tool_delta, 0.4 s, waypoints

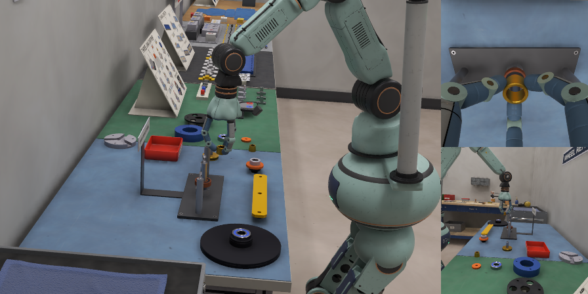R 41 631 1654, -1 100 0, -55 -1 -84, 23, tips 0 -19 146, 18 10 146, -17 10 146. Base. Camera 1648, 2 36 93, 100 -6 0

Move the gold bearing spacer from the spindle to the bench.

R543475557500500500485t500510495i488492494m511495495
